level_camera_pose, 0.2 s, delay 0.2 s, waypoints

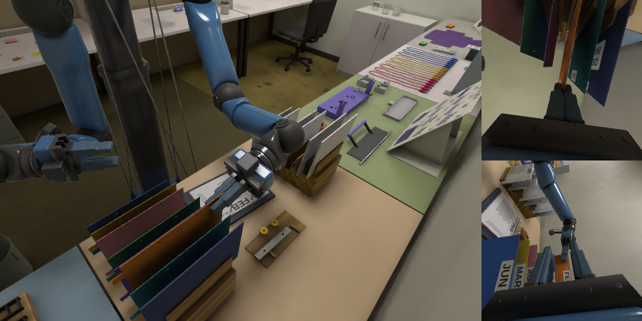R -268 386 415, 98 0 19, 0 -100 0, 32. L -31 404 301, -69 26 -68, 71 6 -70, 5. Base. Camera 656, 3 68 73, 100 -5 0
R433597354598500519500400500032 L492601325431526432571506430005 B500500500

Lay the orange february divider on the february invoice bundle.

R433596354 L496579328431526432571505430000
